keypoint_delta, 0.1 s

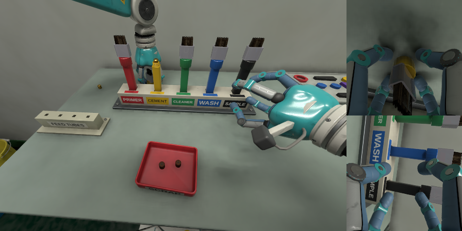R 152 161 219, -38 27 89, 56 -70 45, 49, tips 0 -31 123, 31 0 123, 0 31 123, -31 0 123. L -84 255 420, -1 100 0, 48 0 88, 43, tips 0 28 123, 28 0 123, 0 -28 123, -28 0 123. Base. Head 12 46. Camera 268, 0 72 69, 100 0 0

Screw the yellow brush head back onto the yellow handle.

R500500500498503498503497502t500501500i500500500m500501500r500500500 L500500500496499494504499507t500496500i495500500m500504500r504500500 B500500500
